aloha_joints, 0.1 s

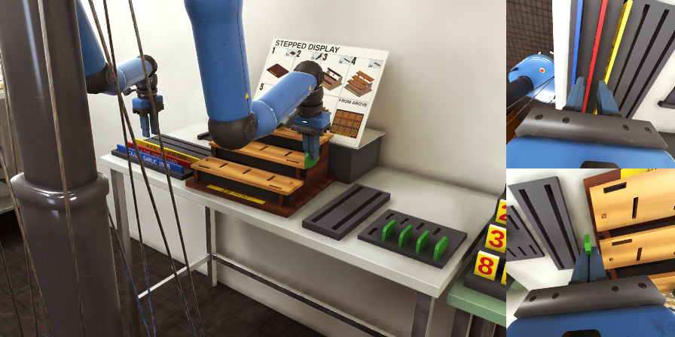R joints 5 3 102 0 -95 2, 489 -257 156, 17 -2 -98, 13 99 0, 7. L joints 16 21 69 0 -90 -117, 542 351 102, 0 0 -100, 98 -18 0, 27. Torso joints 845. Base. Camera -677 -716 636, 81 44 -39, 48 -88 0
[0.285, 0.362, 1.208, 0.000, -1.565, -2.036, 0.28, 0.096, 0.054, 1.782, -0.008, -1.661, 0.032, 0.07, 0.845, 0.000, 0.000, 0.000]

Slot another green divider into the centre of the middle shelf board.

[0.285, 0.362, 1.208, 0.001, -1.565, -2.036, 0.28, -0.034, 0.109, 1.759, -0.029, -1.696, 0.147, 0.00, 0.845, 0.000, 0.000, 0.000]
